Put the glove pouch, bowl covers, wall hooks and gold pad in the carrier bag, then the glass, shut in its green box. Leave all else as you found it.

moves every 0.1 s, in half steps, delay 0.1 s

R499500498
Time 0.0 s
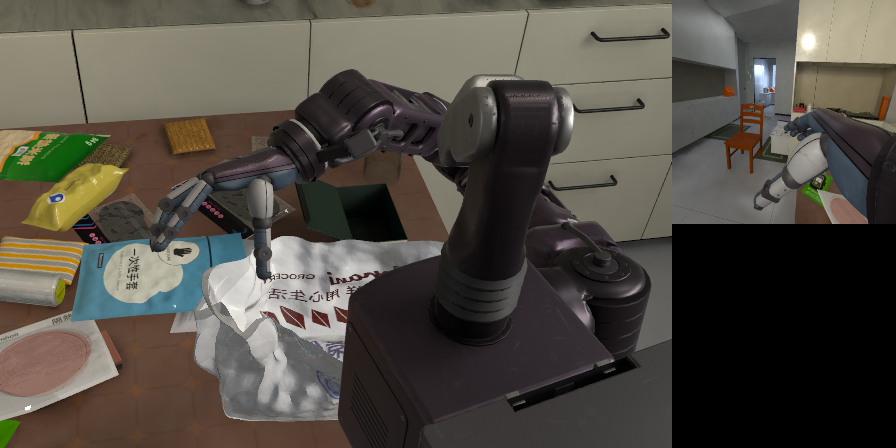C541 R478630390477567430407464496081t513490603i518589604m503590605r489590602l476588586e549647462

hold
R501498496495500497500
R506494493485498492500e508498502
R510488492474498487500e516496504
R517482492464498480500e523492506
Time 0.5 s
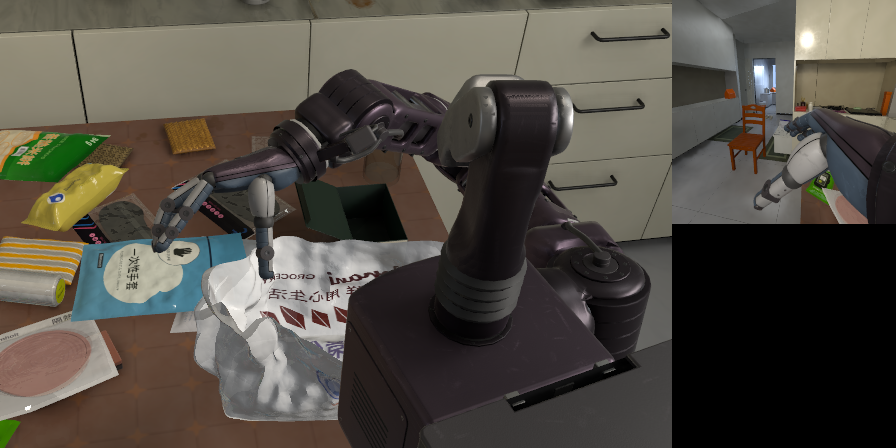C541 R479629389481562424405468498081t513490603i518589604m503590605r489590602l476588586e551647462

R518474492453498476500e529494507
R519464497441498471500e532492506
R517452504431500464500e537490507
R514442518420502459500e546488507
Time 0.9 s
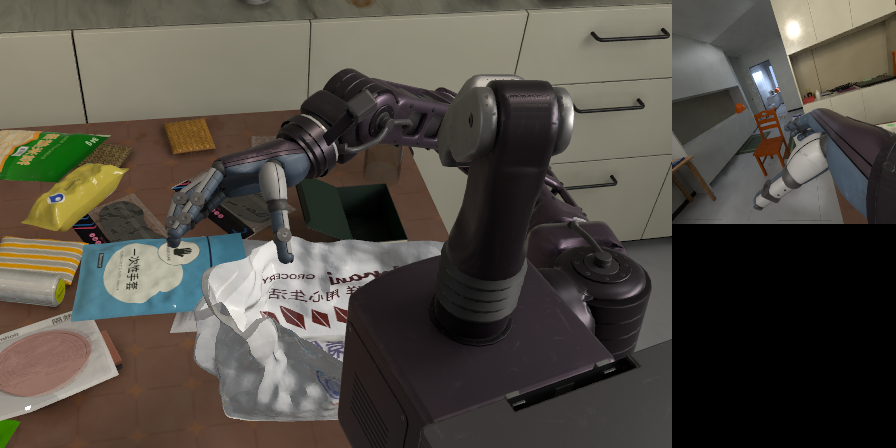C541 R484622388491532406401488506081t513490603i518589604m503590605r489590602l476588586e557645463

R508432535409506454500e550490507
R498426555397510451500e556492506
R490424580387514449500e557488502
R481428609379520447500e565488502
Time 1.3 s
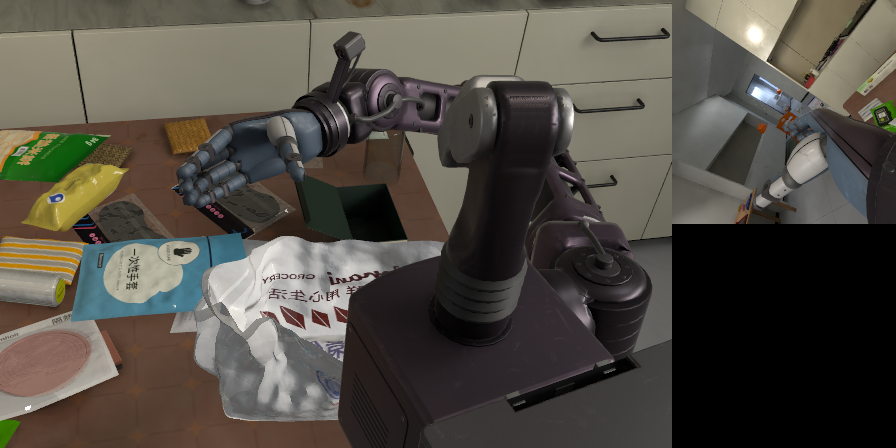C541 R484605398485469406403525507081t513490603i518589604m503590605r489590602l476588586e567643464

R475442638371524447500e566486500
R477464665366530450500
R480490691360536452500
R495522707354542457500
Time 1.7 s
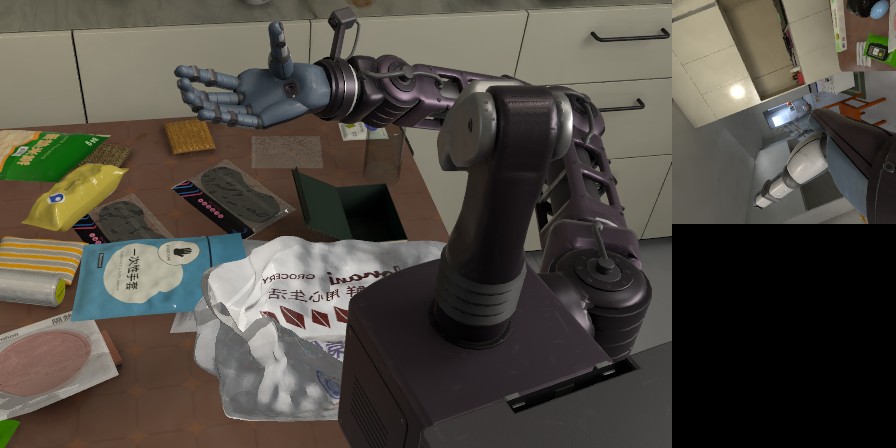C541 R479596432452418468417555486081t513490603i518589604m503590605r489590602l476588586e580640463

R515558710351546460500
R539590702352552466500
R565614682354556473500e565492479
R589630655353558479500
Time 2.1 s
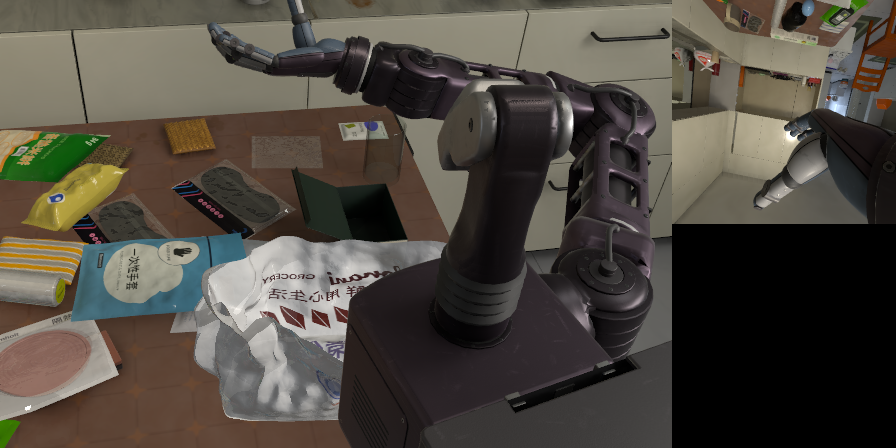C541 R486612476441448562419544460081t513490603i518589604m503590605r489590602l476588586e594638460

R602634617355558488500
R611626576358558499500
R609608540363560511500e557476469
R596582510375558520500e551468470
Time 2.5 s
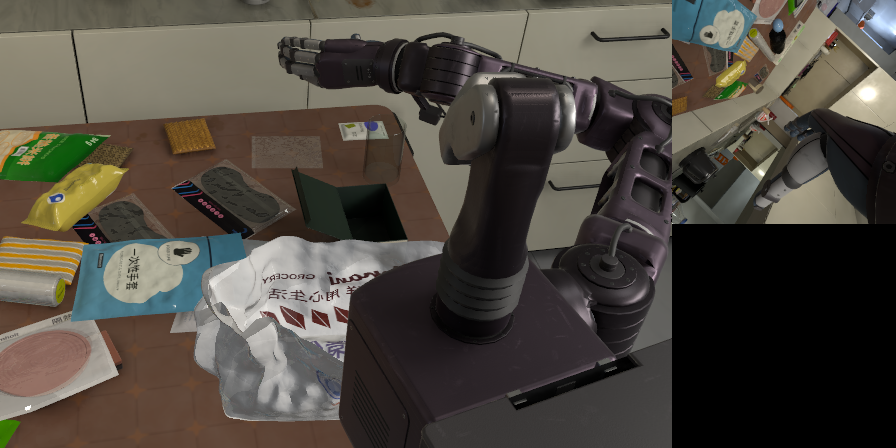C541 R508640495472530591405507469081t513490603i518589604m503590605r489590602l476588586e605637455

R581554492390556526500e540474473
R561534480406550528500e533486477
R545518476421544525500e525490482
R533508477436538523500e520492485
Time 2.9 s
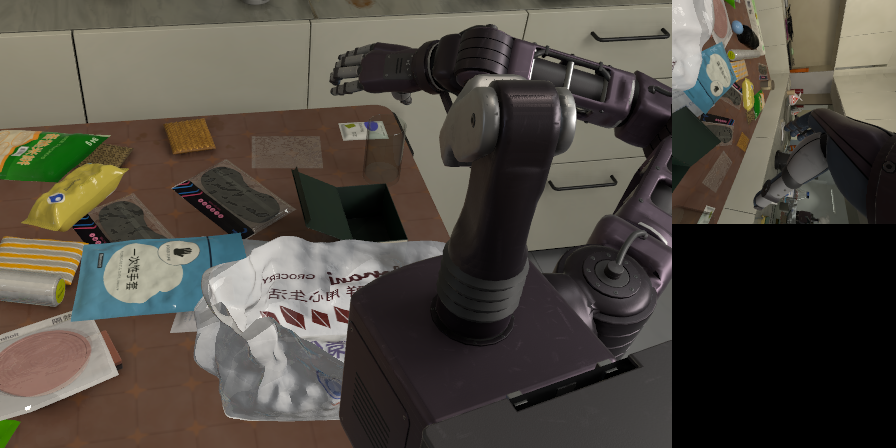C541 R522650491489579560402481508081t513490603i518589604m503590605r489590602l476588586e613633450

R526502478447532522500e516492486
R519500482458526518500
R512500485468520512500
R507500489480514507500
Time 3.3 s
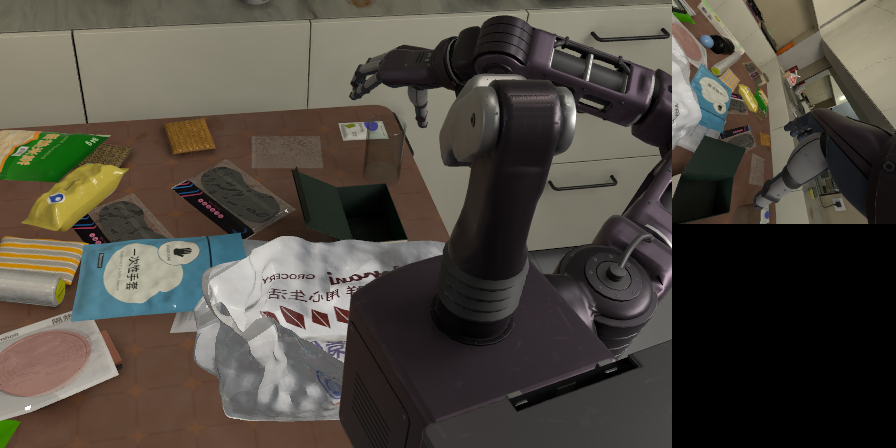C541 R527651487487593535409475533081t513490603i518589604m503590605r489590602l476588586e616632448

hold
R499498498498502501500
R499498498
hold
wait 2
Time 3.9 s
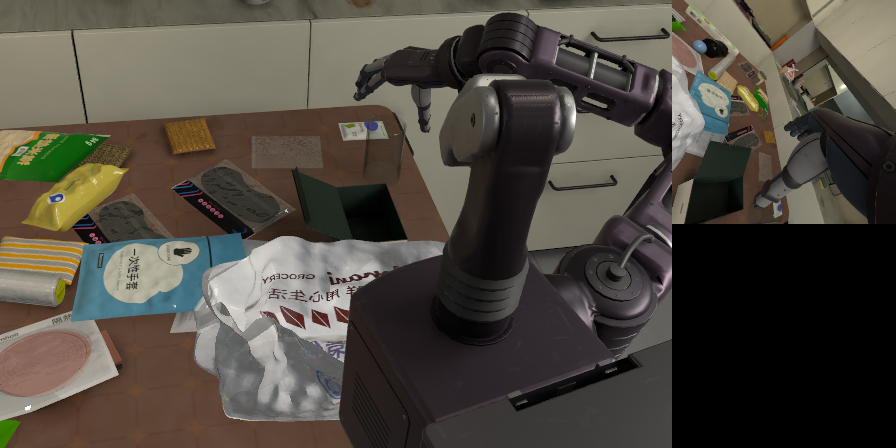C541 R527651486487594532411475537081t513490603i518589604m503590605r489590602l476588586e616632447

hold
R497500497
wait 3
B499499502
B495494509
B490488520
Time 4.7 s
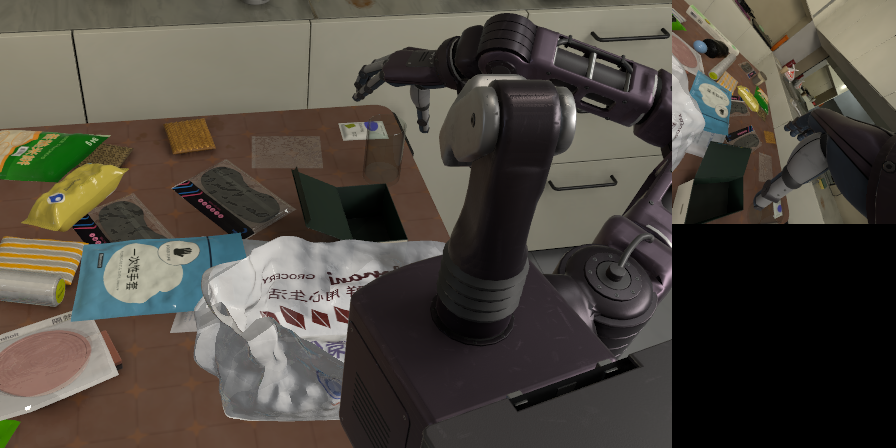C541 R526651486486594531410475536081t513490603i518589604m503590605r489590602l476588586e616632448

B485481530
B480474540
B476469549
B473464557
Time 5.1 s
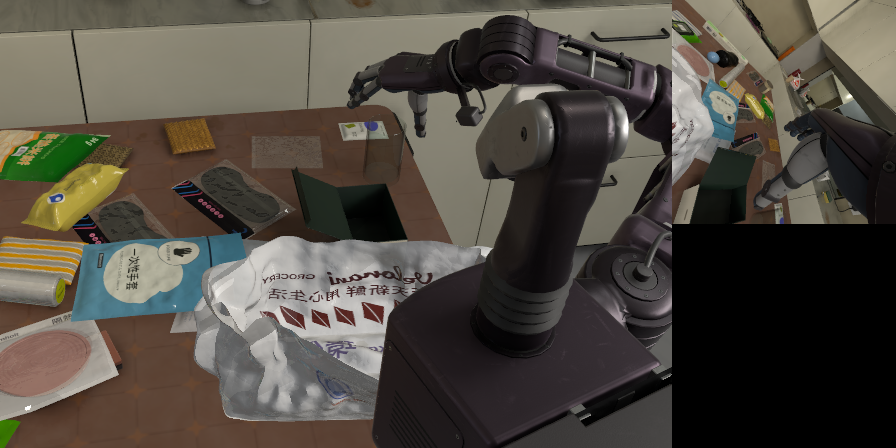C541 R525651481483594530407475526081t513490603i518589604m503590605r489590602l476588586e618632453

B469458565
B467455570
B465451576
B463449579
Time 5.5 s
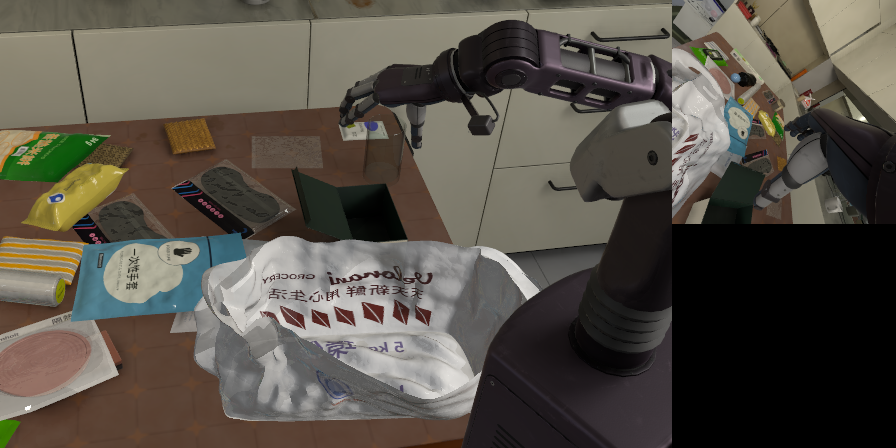C541 R522651471477594526403475506081t513490603i518589604m503590605r489590602l476588586e619632463

B462448580
B462448581
B462447582
B463449579
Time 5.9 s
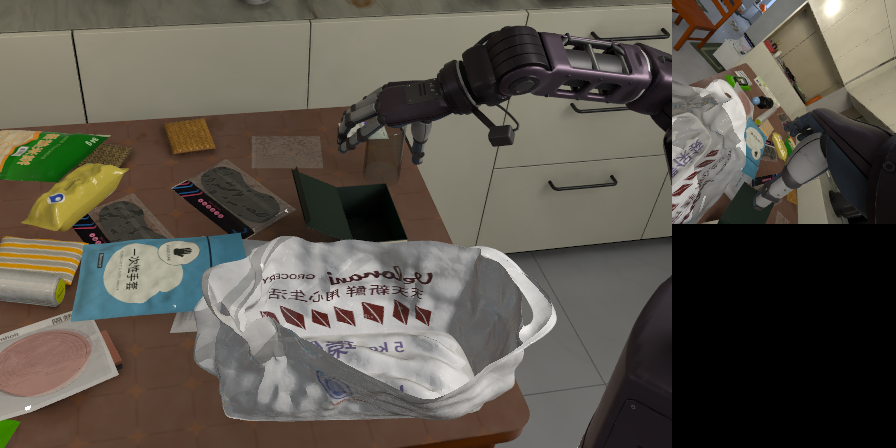C541 R522650459472594519405475483081t513490603i518589604m503590605r489590602l476588586e618632475

B464450576
B467454571
B469458566
R497500497 B472463559
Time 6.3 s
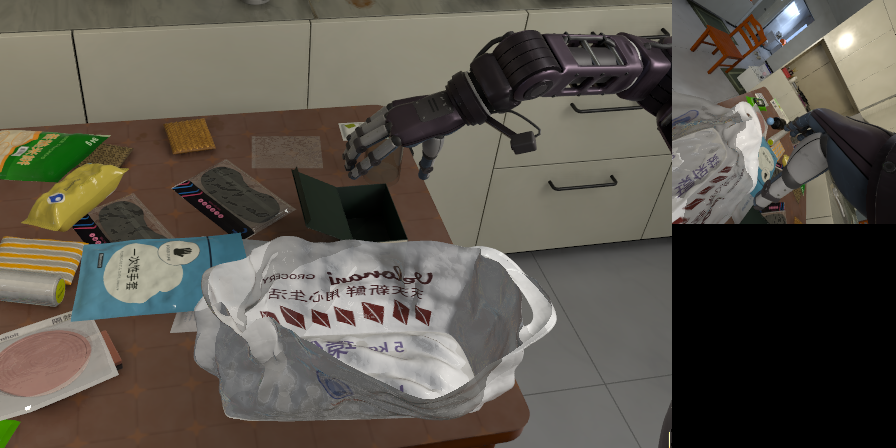C541 R525650449468594513411475463081t513490603i518589604m503590605r489590602l476588586e615632485

B476468550
B480474541
B485481530
B490487521
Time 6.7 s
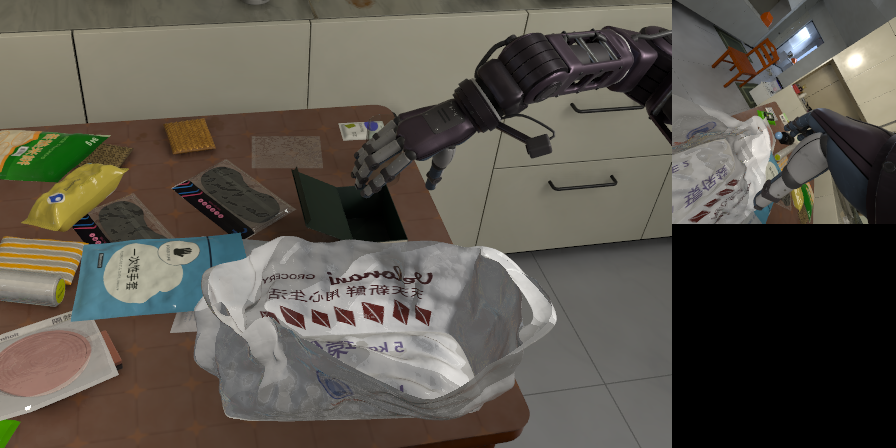C541 R527650444467594509416475452081t513490603i518589604m503590605r489590602l476588586e612632490

B495494510
B498497504
B499495506
B498489513
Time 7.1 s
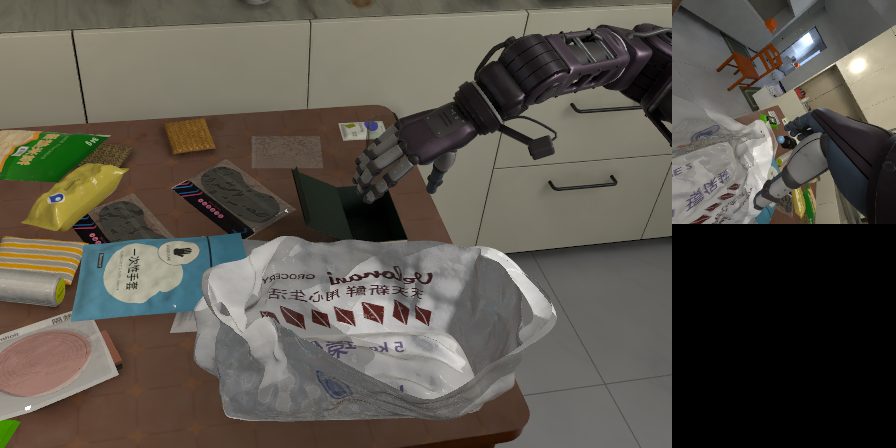C541 R527650442467594508417475450081t513490603i518589604m503590605r489590602l476588586e611632492

B497482519
B496476525
B495471530
B494465536
